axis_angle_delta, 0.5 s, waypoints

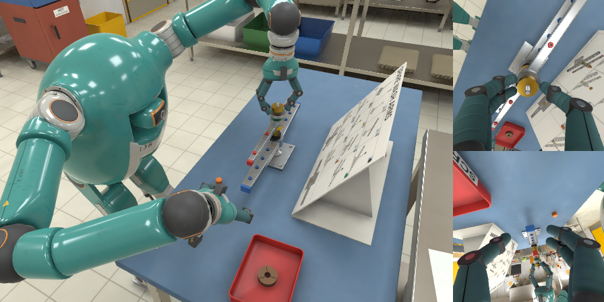R 504 -193 112, -5 72 -70, -99 8 15, 58, tips 0 -38 146, 12 37 146, -12 37 147. L 505 118 178, 1 1 -100, 87 49 1, 36, tips 0 27 146, 12 -26 146, -12 -27 146. Base. Camera 716 -601 663, -35 67 -66, 90 44 -4

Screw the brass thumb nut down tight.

right position: 0.0 0.0 0.0; rotation: -0.97 0.22 -0.10 0.3; thumb: 0.0 0.0 0.0; index: 0.0 0.0 0.0; middle: 0.0 0.0 0.0
left position: 0.0 0.0 0.0; rotation: 0.00 0.00 -1.00 3.2; gripper: 2.4; thumb: 0.0 -0.6 0.0; index: 0.0 0.4 0.0; middle: 0.0 0.6 0.0
base: 0.0 0.0 0.0
